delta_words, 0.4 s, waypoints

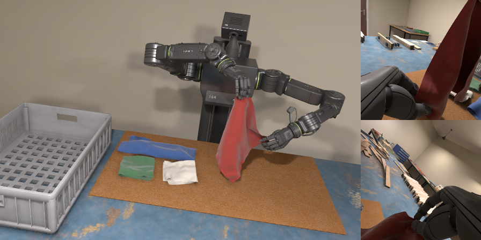R 284 458 1274, 26 91 -34, 57 -43 -71, 0, tips 15 38 102, 17 51 104, 2 38 105, -11 40 102, -24 41 91. L 396 649 1292, -75 58 30, 41 6 91, 0, tips 12 -33 105, 18 -41 105, 3 -39 106, -10 -38 103, -23 -40 92. Base. Camera 807, 4 41 91, 99 -10 0

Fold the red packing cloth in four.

R left 15 down 15 away 15 tipaway 4 tipleft 2t499512494i500492497m502494497r500501500 L right 40 up 40 tipnear 9 tipright 11t503476489i498513495m501506497r500499500l500500500 B500500500
